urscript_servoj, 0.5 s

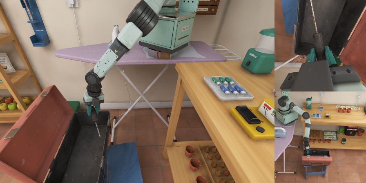R joints -26 106 -44 70 -78 -30 48, 524 -75 671, 19 -11 -97, 93 -29 22, 33. Camera 776 490 1224, -60 -55 -59, -68 74 0
servoj([-0.4572, 1.8578, -0.7735, 1.2229, -1.3629, -0.5314, 0.8406])
rq_move(165)

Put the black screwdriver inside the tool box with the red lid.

servoj([-0.2575, 2.0604, -0.6261, 0.7862, -1.8414, -0.3468, 1.2443])
rq_move(254)
